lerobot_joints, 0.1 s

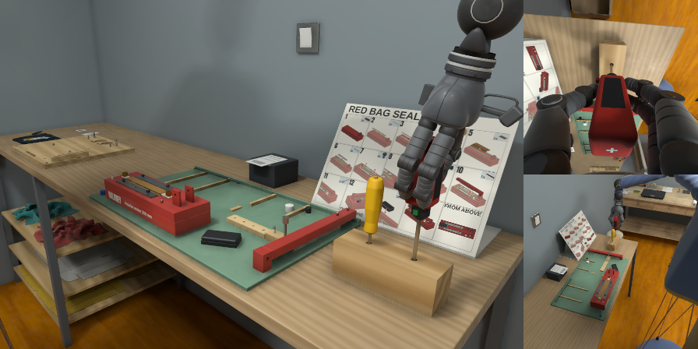R joints 96 55 -121 74 -64 22 -81, 806 -580 199, -5 20 -98, -98 -20 1, 36, tips 0 -28 176, 15 30 178, -15 30 177. Torso joints 904. Camera 260 -917 406, 54 79 -30, 82 -57 0
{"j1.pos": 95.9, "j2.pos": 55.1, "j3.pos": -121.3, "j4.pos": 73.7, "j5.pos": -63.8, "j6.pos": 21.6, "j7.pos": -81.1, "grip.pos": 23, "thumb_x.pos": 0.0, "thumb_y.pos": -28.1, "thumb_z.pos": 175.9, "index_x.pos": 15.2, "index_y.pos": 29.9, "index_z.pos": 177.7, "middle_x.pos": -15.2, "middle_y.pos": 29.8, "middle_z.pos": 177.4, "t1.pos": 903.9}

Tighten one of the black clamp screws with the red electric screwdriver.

{"j1.pos": 97.9, "j2.pos": 55.6, "j3.pos": -121.0, "j4.pos": 74.4, "j5.pos": -66.2, "j6.pos": 22.0, "j7.pos": -81.4, "grip.pos": 13, "thumb_x.pos": 0.0, "thumb_y.pos": 0.9, "thumb_z.pos": 164.1, "index_x.pos": 15.2, "index_y.pos": 5.2, "index_z.pos": 169.8, "middle_x.pos": -15.2, "middle_y.pos": 7.2, "middle_z.pos": 170.4, "t1.pos": 904.0}
